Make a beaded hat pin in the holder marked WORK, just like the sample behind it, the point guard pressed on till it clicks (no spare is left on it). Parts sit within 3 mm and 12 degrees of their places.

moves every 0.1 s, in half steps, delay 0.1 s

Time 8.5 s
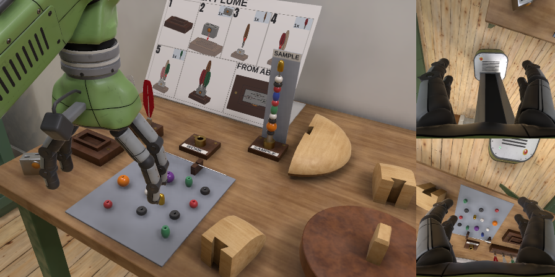C532 R470571337498600501401497511112t518436647i518564647m482564647r482436647e440534270 L391570352500600500596500470126t518574647i518426647m482426647r482574647e345532295

R511504545505464503500t500506500i500489500m500489500r500511500
R511502545505464503500t500505500i500489500m500489500r500511500
R511502545505464503500t500505500i500489500m500489500r500511500
R511504548505464503500t500506500i500489500m500489500r500511500
R511504548507464504500t500508500i500489500m500489500r500511500
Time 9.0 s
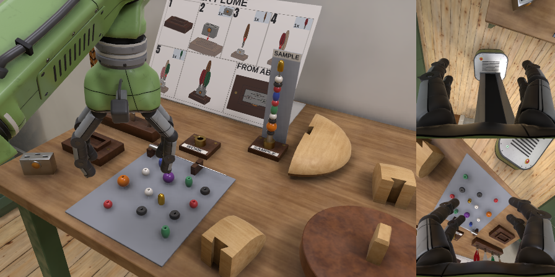C532 R473572351493600503403494477087t518446647i518548647m482548647r482452647e445532281 L391570351500600500596500470126t518574647i518426647m482426647r482574647e345532295

R511504548507464504500t500509500i500489500m500489500r500511500
R510502547505464503500t500509500i500488500m500488500r500512500
R510502547505464503500t500509500i500488500m500488500r500512500
R510504547505464503500t500508500i500488500m500488500r500512500
R512506546508464502500t500510500i500487500m500487500r500513500
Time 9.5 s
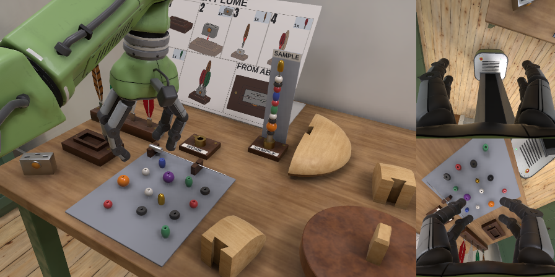C532 R476574364488599503416491446057t518459647i518532647m482532647r482468647e451529293 L391570352500600500596500470126t518574647i518426647m482426647r482574647e345532295

R511506548508464502500t500512500i500487500m500487500r500513500
R513510549505464503500t500512500i500494500m500494500r500506500
R512514551505464503500t500513499i500494499m500494499r500506499
R512518551505464503500t500513499
R512522551505466503500t500507498i500487496m500487496r500513496
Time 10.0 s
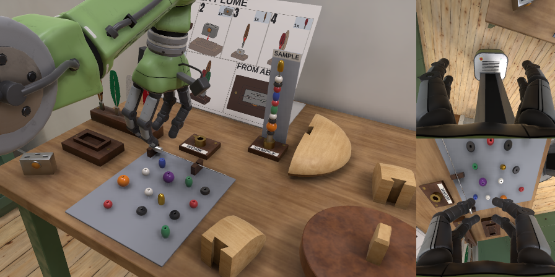C532 R480577378483599502439491421026t518476647i518519647m482519647r482481647e457524306 L391570352500600500596500470126t518574647i518426647m482426647r482574647e345532295

R511524548506468501500t500501500i500499500m500499500r500501500
R508526542506474501500t500501500i500499500m500499500r500501500
R505520531504482500500t500510497i500490496m500490496r500510496
R503512518504488500500t500501501i500503501m500503501r500497501
R500506507t500501500i500499500m500499500r500501500
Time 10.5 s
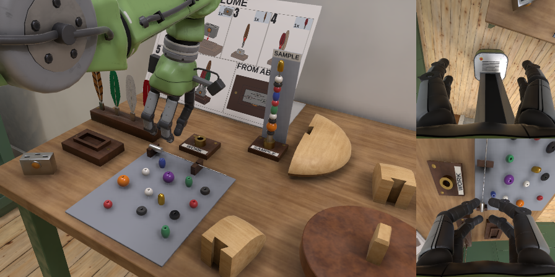C532 R483583389481598500460492409008t518486645i518510644m482510644r482490644e462518318 L391570352500600500596500470126t518574647i518426647m482426647r482574647e345532295

Rt500496502i500508503m500508503r500492503
Re501482505
hold
hold
R498512499
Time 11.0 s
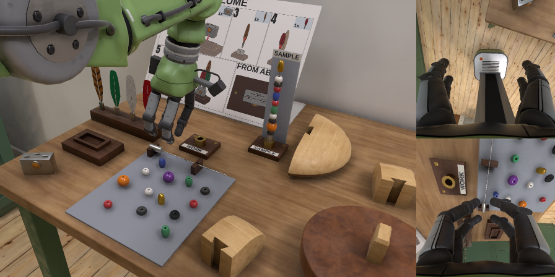C532 R483584390481598501461493408017t518483646i518516647m482516647r482484647e462516319 L391570352500600500596500470126t518574647i518426647m482426647r482574647e345532295

R501526498
R501532498
R501534498500500500500
R499530497
R498524499
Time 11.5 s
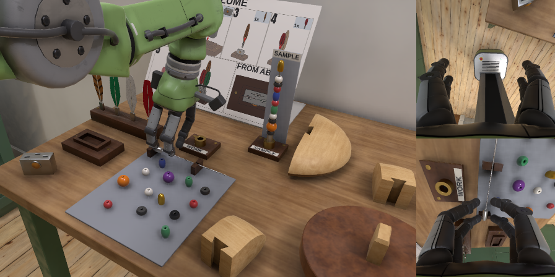C532 R483592390480598501462493408017t518483646i518516647m482516647r482484647e463518320 L391570352500600500596500470126t518574647i518426647m482426647r482574647e345532295

R499518497
R499510497500504500500t500503500i500497500m500497500r500503500
R497504494500516500500t500505500i500495500m500495500r500505500
R494500490499526497500i500495500m500495500r500505500
R495498493499520497500t500505500i500495500m500495500r500505500
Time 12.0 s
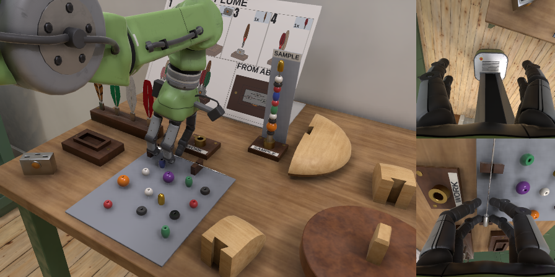C532 R483596390481598502454493411011t518487646i518513647m482514647r482486647e463519320 L391570352500600500596500470126t518574647i518426647m482426647r482574647e345532295

Rt500505500i500495500m500499500r500501500
R498498499t500505500i500495500
Rt500505500i500494500
Rt500501500i500499499m500497499r500503499
Rt500506496i500489494m500486494r500514494
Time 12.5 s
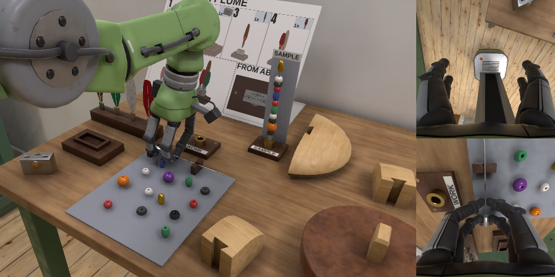C532 R483596389482598503449493414000t518493647i518508647m482513647r482487647e462521318 L391570352500600500596500470126t518574647i518426647m482426647r482574647e345532295

Rt500516491i500476486m500473486r500528486
Rt500524485i500467477m500462476r500538476
R498498496i500469478
R499498495m500464477
R498498496t500521486
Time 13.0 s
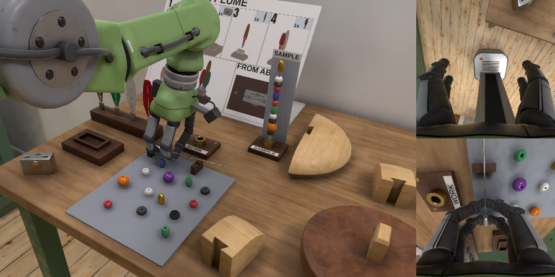C532 R483595389482598503449493414000t518496645i518503644m482510646r482489646e462521318 L391570352500600500596500470126t518574647i518426647m482426647r482574647e345532295

hold
hold
hold
R497478498501500494500
R496458500500498484500
R496452502498492476500t500523486
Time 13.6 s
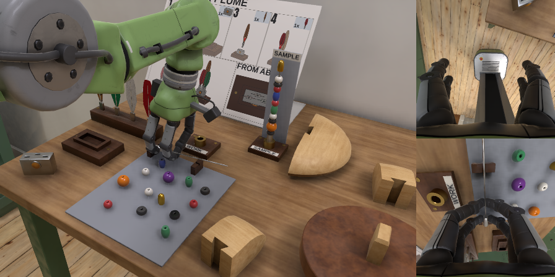C532 R483594389483599503449494414000t518494645i518504644m482510646r482489646e461522317 L392570352500600500596500470126t518574647i518426647m482426647r482574647e345532295

R500456504496486470500
R502462508495484469500
R505470507495482469500
R507476508493480468500
R505480507492480470500
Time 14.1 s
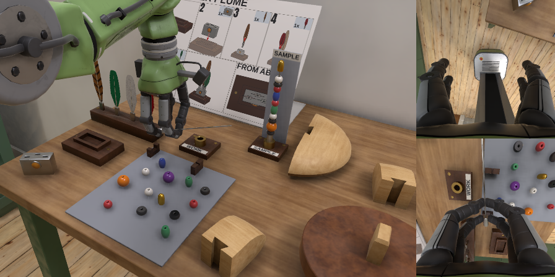C532 R484584391509600500459504409000t518494645i518504644m482510646r482489646e454521318 L391570352500600500596500470126t518574647i518426647m482426647r482574647e345532295

R505482507492480470500
R508484507494480471500
R508486507494478471500
R508486507495478469500
R508490507495480469500
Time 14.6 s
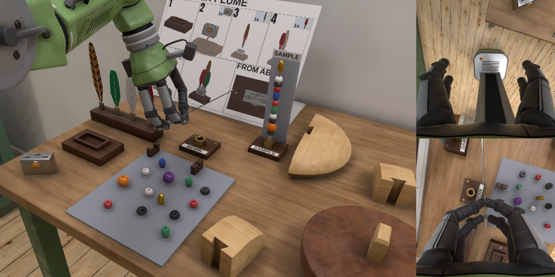C532 R487579393536593498479506402000t518494645i518504644m482510646r482489646e448520319 L391570352500600500596500470126t518574647i518426647m482426647r482574647e345532295

R509492505496478470500
R509492505496478470500
R509492505498478471500
R509494505500478472500
R510496503501476470500
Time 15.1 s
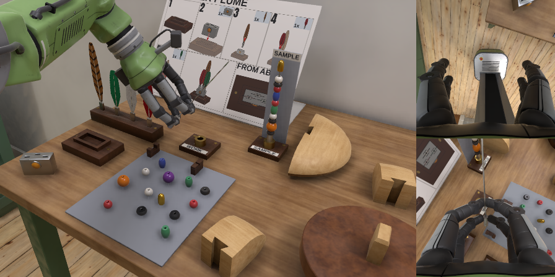C532 R490577396560580504501505400000t518494645i518504644m482510646r482489646e442524316 L391570352500600500596500470126t518574647i518426647m482426647r482574647e345532295

R510498503503476471500
R508500502504476472500
R510500503506476473500
R510502503506474473500
R511506502508474474500
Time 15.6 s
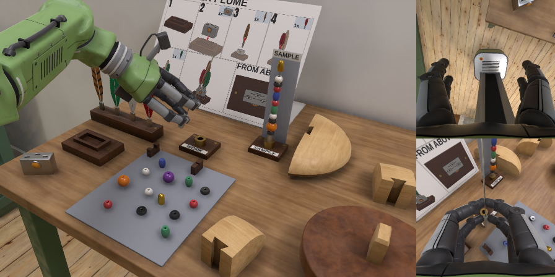C532 R493576398574564519522504402000t518494645i518504644m482510646r482489646e439532308 L391570352500600500596500470126t518574647i518426647m482426647r482574647e345532295

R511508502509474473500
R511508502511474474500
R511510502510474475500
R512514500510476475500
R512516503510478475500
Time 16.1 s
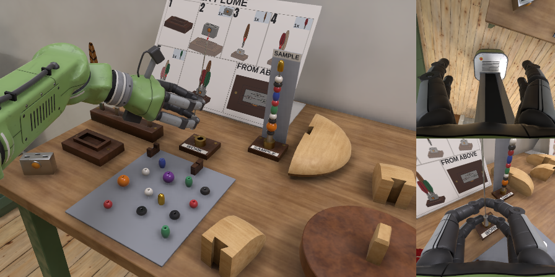C532 R496578400580541544547502412000t518494645i518504644m482510646r482489646e438541296 L391570352500600500596500470126t518574647i518426647m482426647r482574647e345532295

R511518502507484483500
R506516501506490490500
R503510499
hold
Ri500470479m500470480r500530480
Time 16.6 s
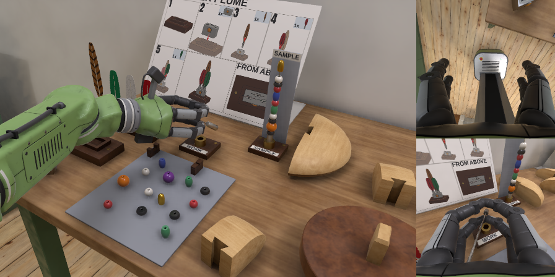C532 R499582401578528556558500419000t518495645i518502644m482505644r482495644e439545292 L391570352500600500596500470126t518574647i518426647m482426647r482574647e345532295

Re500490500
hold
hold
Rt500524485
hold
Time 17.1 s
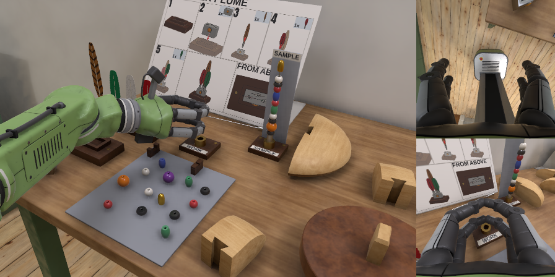C532 R499582401578528556558500419000t518494646i518503644m482505644r482495644e439545292 L391570352500600500596500470126t518574647i518426647m482426647r482574647e345532295

hold
R501494503497508510500t500523486i500471480m500471481r500529481
R500488507493518519500t500515491i500481488m500481489r500520489
R500484512490522525500t500502498i500499499m500497499r500503499
R500488512488524525500t500494501i500509503m500507503r500493503
R502484513488524528500m500507503r500493502
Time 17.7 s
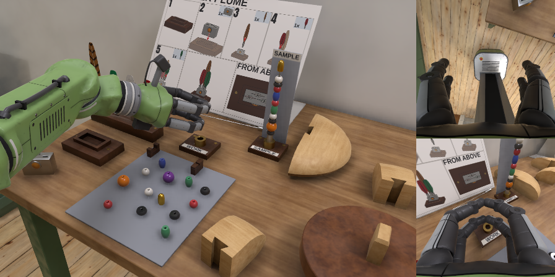C532 R499580403580541544547503412000t518492646i518504644m482506644r482494645e439541298 L391570352500600500596500470126t518574647i518426647m482426647r482574647e345532295

R503484511488524528500m500506502
R503482511488526528500i500504501
R503484511488526528500i500502500
R503484511491524527500
R504488509489522526500
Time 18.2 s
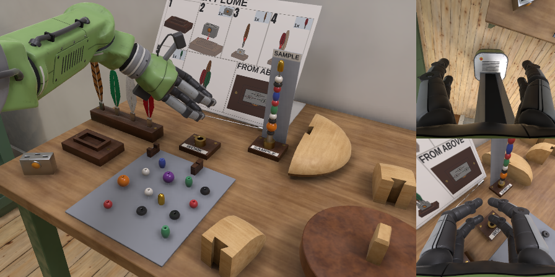C532 R500577405575562523527503404008t518488647i518512647m482512647r482488646e442527315 L391570352500600500596500470126t518574647i518426647m482426647r482574647e345532295

R502488508492518521500
R500488504495512513500
R501494498498506508500
hold
hold
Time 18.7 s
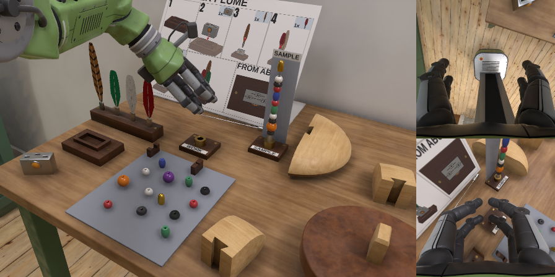C532 R500576407566574509513500401009t518488647i518512647m482512647r482488646e446516326 L391570352500600500596500470126t518574647i518426647m482426647r482574647e345532295

hold
hold
R500498496 B500500501
R504498489 B501499503
R507498483500502500500 B503499506
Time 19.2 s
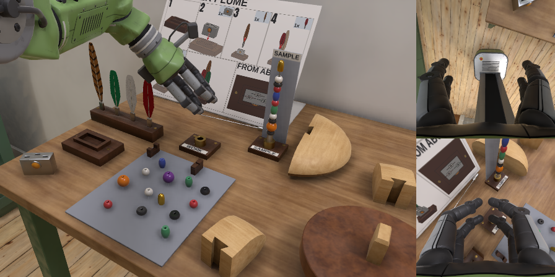C532 R500576407566574509513500401009t518488647i518512647m482512647r482488646e446516326 L391570352500600500596500471126t518574647i518426647m482426647r482574647e345532295

R512498479500504500500 B504498508
R514500476500506500500 B504498510
R517500471500506500500 B504497513
R521498464500506500500 B505497515
R523496460500506500500 B507496516
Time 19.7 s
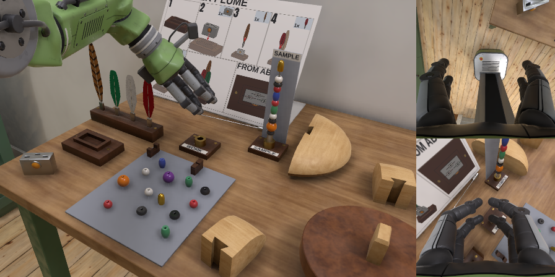C532 R500576407566575509513500401009t518488647i518512647m482512647r482488646e446519325 L389570354500600500597500474126t518574647i518426647m482426647r482574647e345532295

R525498457498508499500 B507496518
R529500454498508499500 B508496520
R530500453501508498500 B508495521
R529498450501510498500 B509495522
R531498446498510499500 B509495523
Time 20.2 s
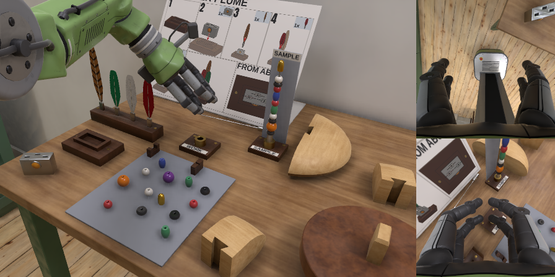C532 R500576407566574510514501401009t518488647i518512647m482512647r482488646e447524325 L386570357500600500598500481126t518574647i518426647m482426647r482574647e346532296

R532498445498510499500 B509495523
R532500445500510500500 B509495523
R532498445500510500500 B509495524
R532498445498510499500 B509495524
R531498446498510499500 B509495524
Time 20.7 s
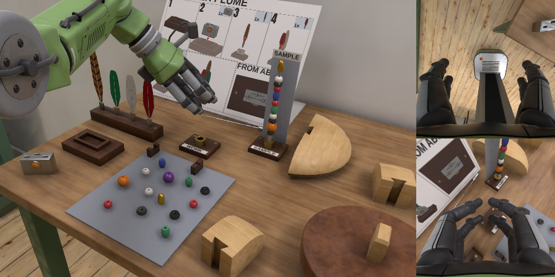C532 R500576407566574510514501401009t518488647i518512647m482512647r482488646e448528324 L380570361500600500600500490126t518574647i518426647m482426647r482574647e346532296

R530500448500510500500 B509495523
R529500450500510500500 B508495522
R528498452498510499500 B508495520
R526498455498508499500 B508496519
R524498458500508500500 B507496518
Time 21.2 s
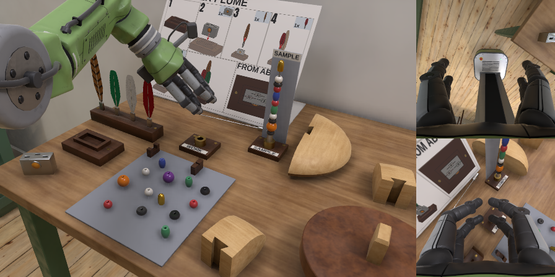C532 R500576407566574509513500401009t518488647i518512647m482512647r482488646e448531325 L376570364500600500600500498126t518574647i518426647m482426647r482574647e347532297

R521500464500506500500 B506496516
R519498467501506498500 B506497514
R517498471501506498500 B505498512
R512498475 B504498511
R509498480498504499500 B503498508
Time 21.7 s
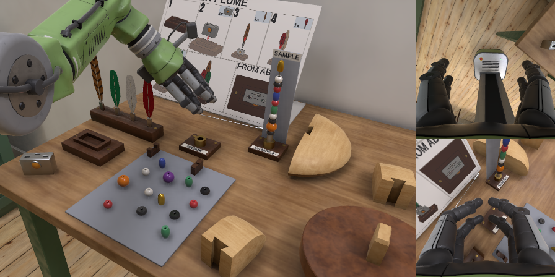C532 R500576407566574510514501401009t518488647i518512647m482512647r482488646e447533325 L372570366500600500600500504126t518574647i518426647m482426647r482574647e347532298

R506498485 B502498506
R504498493
hold
R499498497
hold
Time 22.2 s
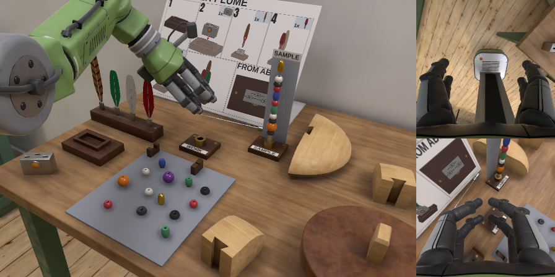C532 R500576407566574509514500401009t518488647i518512647m482512647r482488646e448534325 L371570367500600500600500505126t518574647i518426647m482426647r482574647e347532298

hold
hold
R506504510504506509500
R512510523509514521500
R516512532511518529500
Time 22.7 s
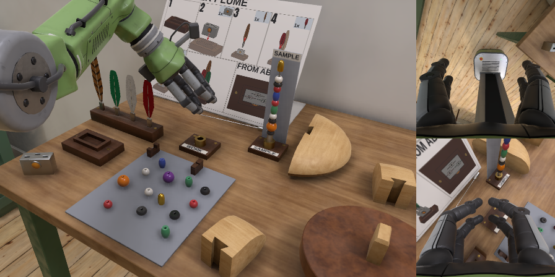C532 R501576409563577508510502401009t518488647i518512647m482512647r482488646e448533326 L371570367500600500600500505126t518574647i518426647m482426647r482574647e347532298

R518514536512520530500
R518514536512520530500
R517514535512518530500
R517512535512518530500
R517512535514520531500
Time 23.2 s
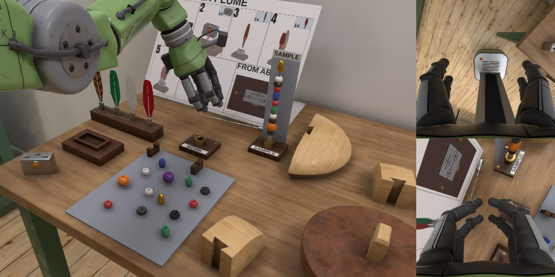C532 R504581418543590507492512401009t518488647i518512647m482512647r482488646e456528339 L371570367500600500600500505126t518574647i518426647m482426647r482574647e347532298

R517514535514520531500
R518516533512518530500
R518514533512518530500
R517514531513518529500
R512510523510514522500
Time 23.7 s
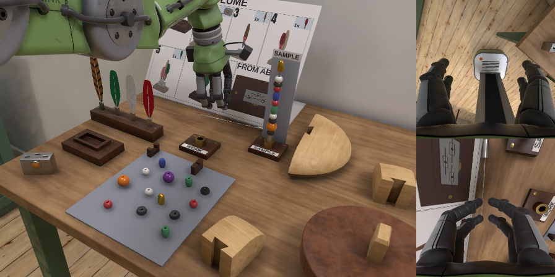C532 R509586429516598512468517407009t518488647i518512647m482512647r482488646e467522350 L371570367500600500600500505126t518574647i518426647m482426647r482574647e347532298

R505506515507510516500
R501500505
hold
R498498499502500501500
R498498499
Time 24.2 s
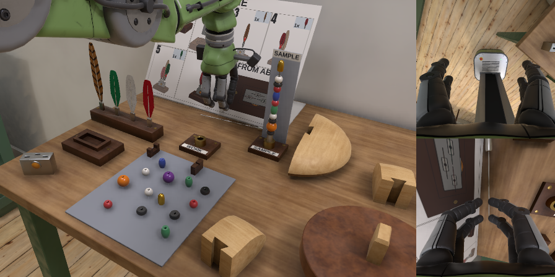C532 R511588432507599515460517410009t518488647i518512647m482512647r482488646e472519353 L371570367500600500600500505126t518574647i518426647m482426647r482574647e347532298

hold
R498500496
R498512496
R498524496
R498528496501500498500
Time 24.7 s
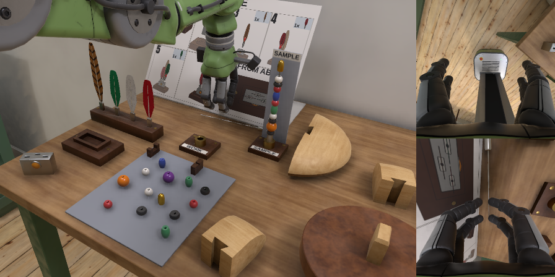C532 R511590432506599516460517410009t518488647i518512647m482512647r482488646e472519353 L371570367500600500600500505126t518574647i518426647m482426647r482574647e347532298

R498528496
R497524498
R498518499
R498510499
R498508496
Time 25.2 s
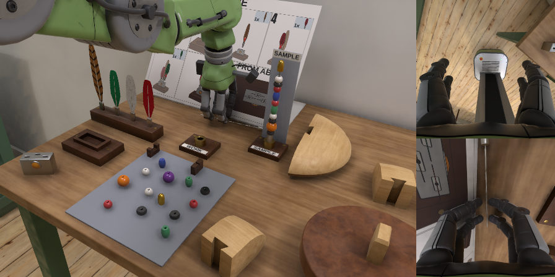C532 R511597432507598516460517410009t518488647i518512647m482512647r482488646e472521354 L371570367500600500600500505126t518574647i518426647m482426647r482574647e347532298

hold
hold
Rt500503500i500497500m500497500r500502500
Rt500505500i500495500m500495500r500505500
Rt500505500
Rt500505500i500495500m500495500r500505500
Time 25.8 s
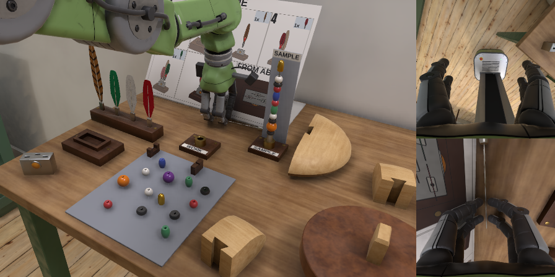C532 R510598432507598516460518410004t518490647i518510647m482510647r482489647e472521354 L371570367500600500600500505126t518574647i518426647m482426647r482574647e347532298

Rt500504500i500495500m500496500r500505500
Rt500504498i500495498m500495498r500505498
Rt500508496i500489494m500488494r500512494
Rt500511495i500484492m500482491r500518491
Rt500511495i500484492
R501498498t500511495
R506500497494500503500
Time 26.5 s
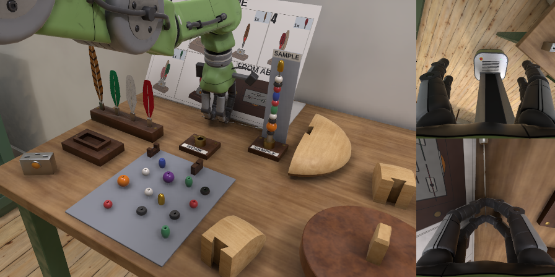C532 R510598432507598516460518410000t518496646i518505646m482505646r482494646e472521354 L371570367500600500600500505126t518574647i518426647m482426647r482574647e347532298

R512500495487502506500
R513500494488502505500t500508496i500488494m500487494r500513494
R510500494494500503500t500505498i500492497m500491497r500508497
hold
hold
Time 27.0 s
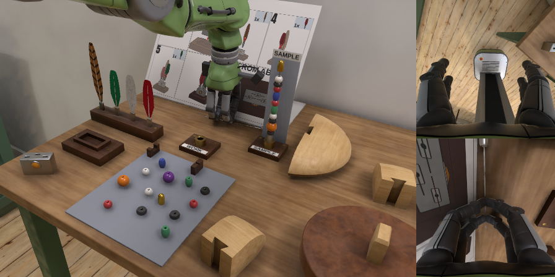C532 R513598432504600509459509409000t518496646i518505646m482505646r482494646e477512361 L371570367500600500600500505126t518574647i518426647m482426647r482574647e347532298

Rm500491496r500509496
hold
R496502495
R488502497
R479502500
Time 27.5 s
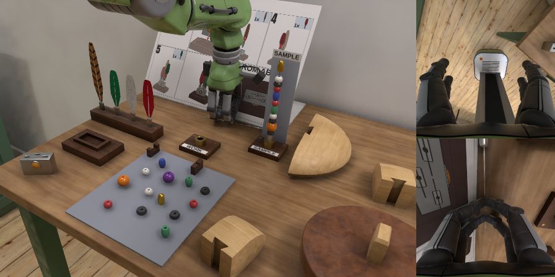C532 R513598432504600509459509409000t518496646i518505646m482505647r482493647e477512361 L371570367500600500600500505126t518574647i518426647m482426647r482574647e347532298

R472502500t500506497
R472500500
R471502502
R473502503
R477500500
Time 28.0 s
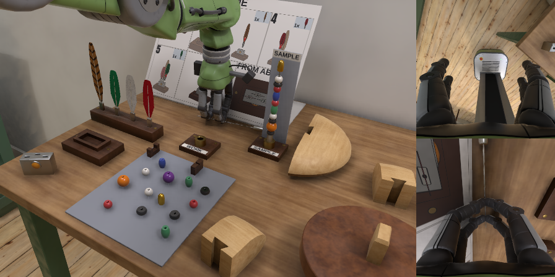C532 R507598433504600509459509409000t518496646i518505646m482505646r482493647e474515360 L371570367500600500600500505126t518574647i518426647m482426647r482574647e347532298

R479502500
hold
hold
hold
R482502499
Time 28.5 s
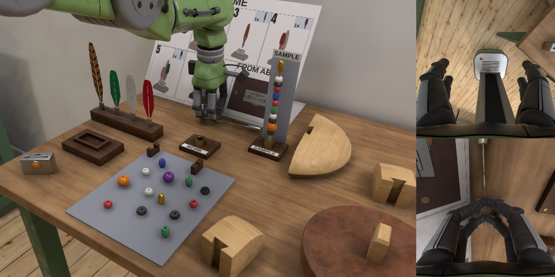C532 R505598433504600509459509409000t518496646i518504646m482505646r482493647e472516360 L371570367500600500600500505126t518574647i518426647m482426647r482574647e347532298

R470502499497500501500
R466502499
R466502499
R466502499
R466502499499500502500
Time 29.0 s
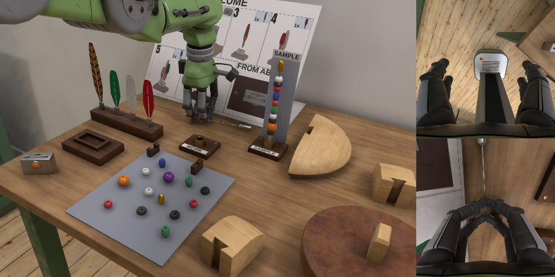C532 R498598434504600507459508409000t518496646i518505646m482505646r482493647e469517359 L371570367500600500600500505126t518574647i518426647m482426647r482574647e347532298

R466502499
R465502501
R466502499
R466502499497500501500
R466502499
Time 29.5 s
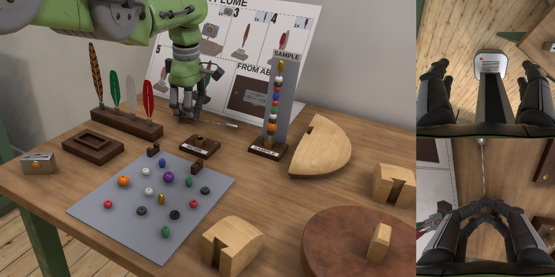C532 R491598434503600507459508409000t518495646i518505646m482505646r482493647e465519358 L371570367500600500600500505126t518574647i518426647m482426647r482574647e347532298

R468502500
R468502500499500502500
R466502499
R470502499
R475502499
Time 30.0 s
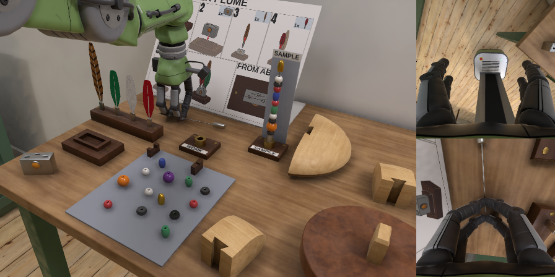C532 R483598435503600505459506409000t518496646i518505647m482505646r482493647e461520359 L371570367500600500600500505126t518574647i518426647m482426647r482574647e347532298

R483502497
R490502497
hold
hold
R498484496
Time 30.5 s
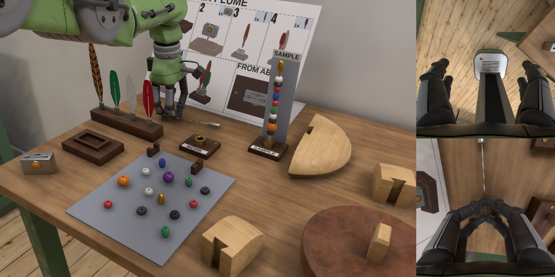C532 R481598436503600505459506409000t518496646i518505646m482505646r482493647e460520359 L371570367500600500600500505126t518574647i518426647m482426647r482574647e347532298

R501466494e501486498 Le501502503
R519454488498500499500i500491496m500491496r500510496
R537456475495500497500t500507496i500489494m500490495r500511495
R559474462493498496500t500509496i500487493m500489494r500512494
R574490455492498493500i500485493m500487494r500514493
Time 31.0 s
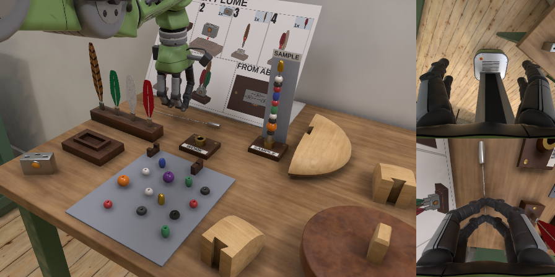C532 R486590432504600503459505409000t518495646i518506647m482505646r482494647e461518357 L371570367500600500600500505126t518574647i518426647m482426647r482574647e347533298

R573500457492498493500t500511495i500484492m500485492r500515492
R566500462494498494500i500483492m500484492r500517492
R553500468494500494500t500512494i500482491m500483491r500517491
R541498473496500495500
R527498481497500498500
